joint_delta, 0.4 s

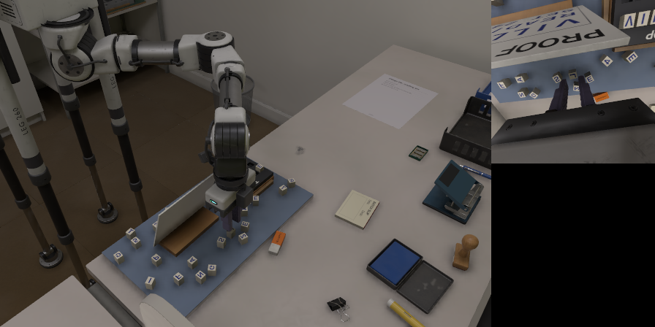R joints -39 93 90 91 -93 -90 127, 788 -70 817, 0 0 -100, 0 100 0, 21. Torso joints 541. Camera 1153 -535 1494, -44 62 -65, 81 58 1

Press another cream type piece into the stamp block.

R498477515504523515496500
